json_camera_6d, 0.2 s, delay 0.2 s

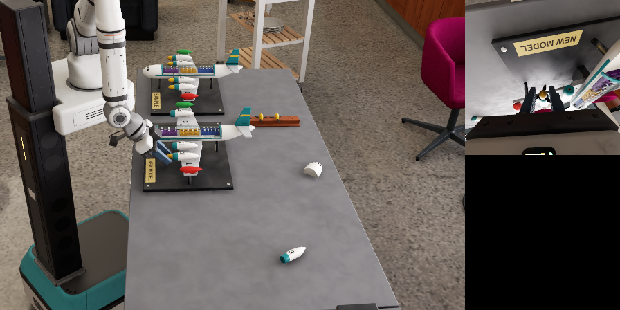R -204 4 1749, 55 55 62, -11 -69 71, 26. Base. Camera 1073, 5 -83 -55
{"arm": {"position": [-0.204, 0.004, 1.749], "rotation": [-0.825, 0.463, 0.324, -0.107, -0.692, 0.714], "gripper": 0.026}, "base": [0.000, 0.000, 0.000]}

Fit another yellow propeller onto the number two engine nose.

{"arm": {"position": [-0.197, -0.027, 1.733], "rotation": [-0.820, 0.463, 0.336, -0.101, -0.695, 0.712], "gripper": 0.032}, "base": [0.000, 0.000, 0.000]}
